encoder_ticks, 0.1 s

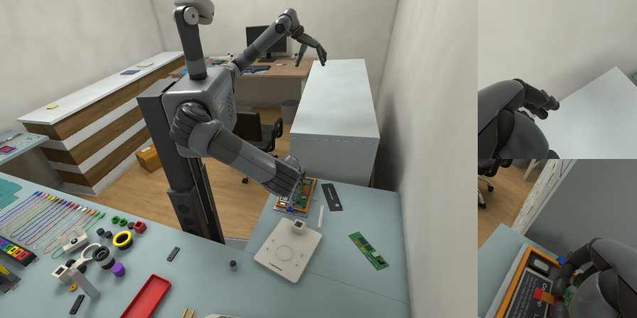R joints 60 20 -111 91 11 -29 68, 371 150 40, 0 0 -100, 38 92 0, 0, tips 16 36 108, 25 57 110, 6 45 63, -13 42 57. L joints -17 76 51 126 85 -91 21, 428 456 525, 0 0 -100, -100 0 0, 96, tips 17 13 122, 29 -106 123, 6 -107 125, -18 -107 121. Torso joints 791. Base. Camera 386 -788 877, -24 78 -58, 97 20 -12
2736,2273,783,3083,2177,1716,2816,0,16,36,108,25,57,110,6,45,63,-13,42,57,1854,2912,2625,3477,3010,1016,2285,96,17,13,122,29,-106,123,6,-107,125,-18,-107,121,791,0,0,2048

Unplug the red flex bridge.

2715,2263,785,3070,2161,1714,2817,0,21,56,96,24,38,96,6,44,64,-13,42,57,1855,2913,2623,3476,3010,1017,2285,96,17,13,122,29,-106,124,6,-107,125,-18,-107,121,791,0,0,2048
